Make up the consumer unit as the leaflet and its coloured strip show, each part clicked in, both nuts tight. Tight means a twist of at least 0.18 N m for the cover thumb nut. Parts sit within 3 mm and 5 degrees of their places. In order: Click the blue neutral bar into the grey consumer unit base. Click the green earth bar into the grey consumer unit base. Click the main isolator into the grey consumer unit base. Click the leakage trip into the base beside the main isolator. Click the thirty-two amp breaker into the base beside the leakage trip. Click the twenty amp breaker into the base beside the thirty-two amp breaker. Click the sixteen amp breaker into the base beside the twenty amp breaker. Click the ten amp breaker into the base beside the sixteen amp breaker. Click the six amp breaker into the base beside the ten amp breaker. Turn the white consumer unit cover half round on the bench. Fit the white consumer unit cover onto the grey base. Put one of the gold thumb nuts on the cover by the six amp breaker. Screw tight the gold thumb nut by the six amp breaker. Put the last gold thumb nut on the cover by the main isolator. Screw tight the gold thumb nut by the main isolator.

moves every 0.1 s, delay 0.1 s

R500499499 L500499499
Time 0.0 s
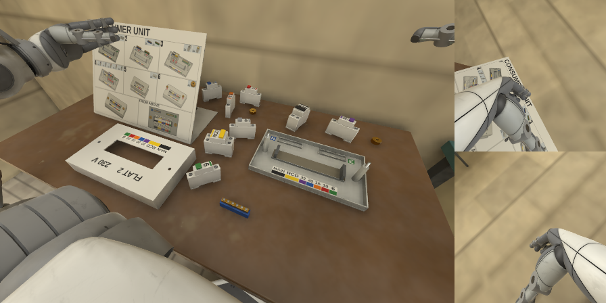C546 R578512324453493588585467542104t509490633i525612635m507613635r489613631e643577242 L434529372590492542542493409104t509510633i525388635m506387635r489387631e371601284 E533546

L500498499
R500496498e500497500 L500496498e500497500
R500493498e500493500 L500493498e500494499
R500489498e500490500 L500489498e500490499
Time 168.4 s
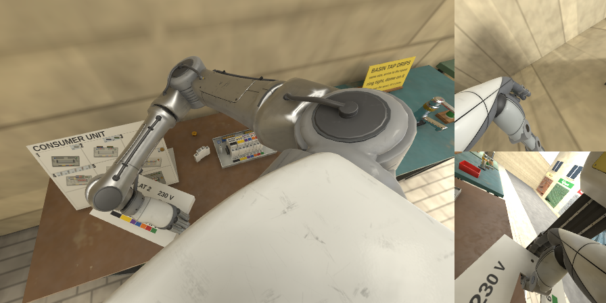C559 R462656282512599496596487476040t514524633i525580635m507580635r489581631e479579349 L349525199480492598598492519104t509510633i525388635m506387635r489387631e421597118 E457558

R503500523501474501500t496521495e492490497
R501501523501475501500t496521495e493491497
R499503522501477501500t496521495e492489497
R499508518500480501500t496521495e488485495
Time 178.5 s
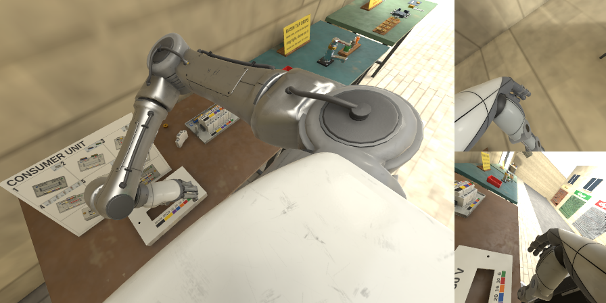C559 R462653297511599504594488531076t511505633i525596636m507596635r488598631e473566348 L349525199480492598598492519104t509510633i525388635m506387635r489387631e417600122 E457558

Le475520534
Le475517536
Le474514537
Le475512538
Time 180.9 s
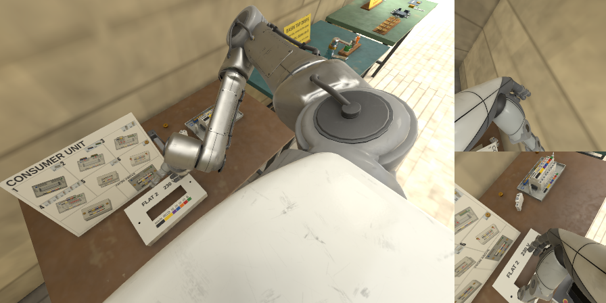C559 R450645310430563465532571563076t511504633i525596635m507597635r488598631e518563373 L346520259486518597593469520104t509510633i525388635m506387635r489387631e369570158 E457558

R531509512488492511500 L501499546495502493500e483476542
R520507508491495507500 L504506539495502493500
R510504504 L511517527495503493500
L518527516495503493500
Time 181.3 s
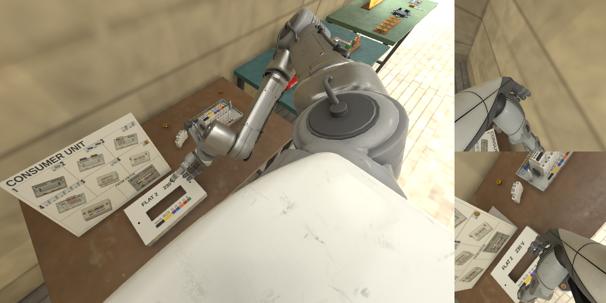C559 R460648315426545450515584553076t511504633i525597635m507597635r488598631e551564374 L347522279491527596590461520104t509510633i525388635m506387635r489387631e361560176 E457558

L525536506495503493500
L528541501496503493500e503520501
L529544499496503493500e504525499
L529544499495503493500e504523499
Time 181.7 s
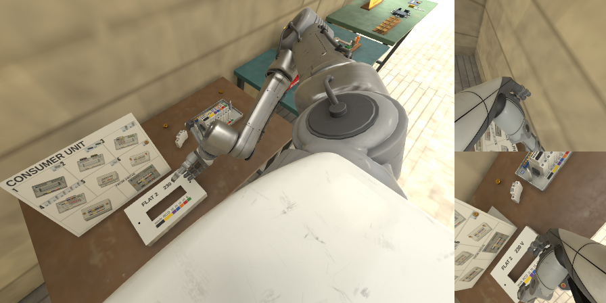C559 R461648315427545449515584552076t511504633i525597635m507597635r488598631e553564374 L358539282498533594586453519104t509510633i525388635m506387635r489387631e361565179 E457558

L529544500495503493500e505521499
L528544500495504492500e506522499
L528543499495504492500e506523498
L529543499495504493500e507524500
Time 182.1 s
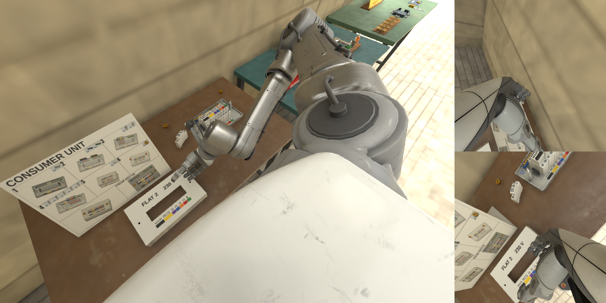C559 R461648315427545449515584552076t511504633i525597635m507597635r488598631e553564374 L370559282506539592581445518104t509510633i525388635m506387635r489387631e363575178 E457558

L529543500495504493500e508525501
L528544500496504493500e510526499
L528545500496504493500e511527497
L528544499496505493500e514528497
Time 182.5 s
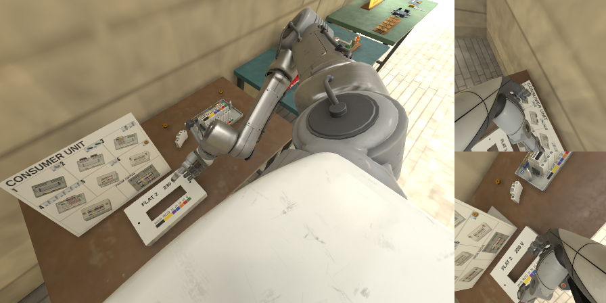C559 R461648315427545449515584552076t511504633i525597635m507597635r488598631e553564374 L383578282515544589576437518104t509510633i525388635m506387635r489387631e367586178 E457558

L528544499496505493500
L529544499496505493500
L528544499496504493500
L528544499496504493500
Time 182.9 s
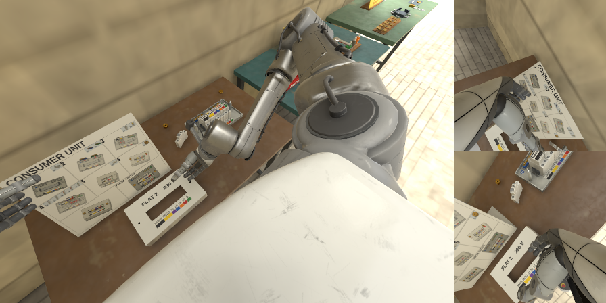C559 R461648315427545449515584552076t511504633i525597635m507597635r488598631e553564374 L396598282526546585570431516104t509510633i525388635m506387635r489387631e374598176 E457558

L528545499496505494500
L528544500496505494500e520527493
L528544500497505493500
L528544499497505493500
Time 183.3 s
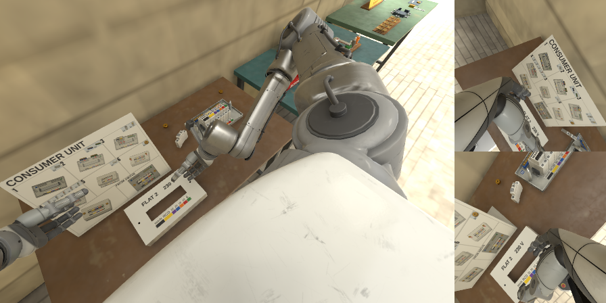C559 R461648315427545449515584552076t511504633i525597635m507597635r488598631e553564374 L408618282537547580564425515104t509510633i525388635m506387635r489387631e382609173 E457558

L528545499497505493500
L528544499497505493500
L525541499497504494500
L522535499498504495500e519515495
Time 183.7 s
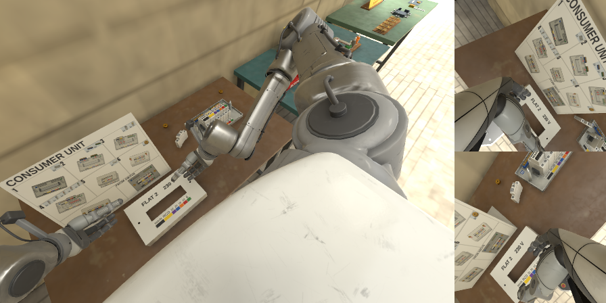C559 R461648315427545449515584552076t511504633i525597635m507597635r488598631e553564374 L422639282549546574556418514104t509510633i525388635m506387635r489387631e394620169 E457558

L516526499498503497500
L511516499499502498500
L505508499
hold
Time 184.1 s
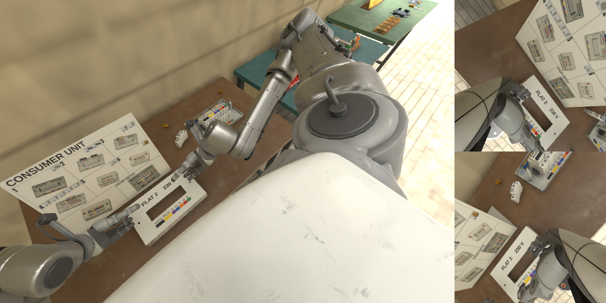C559 R461648315427545449515584552076t511504633i525597635m507597635r488598631e553564374 L427648282553545572553416513104t509510633i525388635m506387635r489387631e398623167 E457558

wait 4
L501499499
R501499498 L501499498
hold
R500500499
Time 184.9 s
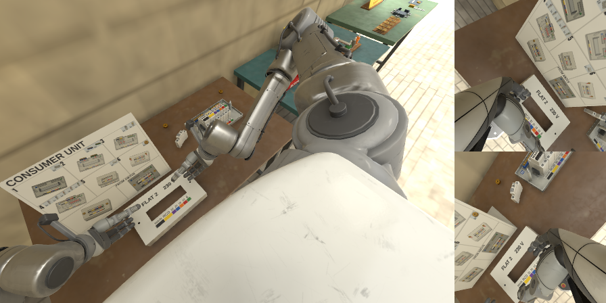C559 R461648315427545449515584552076t511504633i525597635m507597635r488598631e553564374 L427648282553545572553416513104t509510633i525388635m506387635r489387631e398623167 E457558

hold
hold
Lt500497501i500497499m500499500
Lt503477505i501486494m500491499r500497499
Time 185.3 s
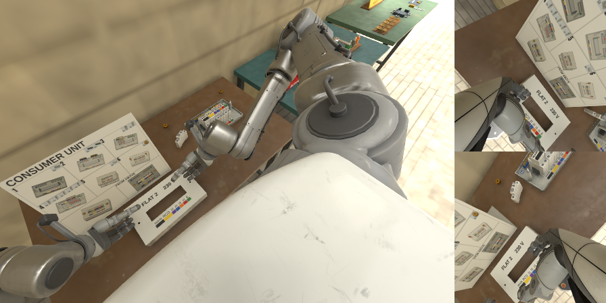C559 R461648315427545449515584552076t511504633i525597635m507597635r488598631e552564374 L427648282553545572553416513104t509510633i525387635m506387635r489387631e398623167 E457558

Lt510438501i503471483m499476495r498485495
Lt516409482i503466476m499461485r495472488
Lt516418468i503471475m498465482r494466480
Lt512446466i502485485m499476483r495479485
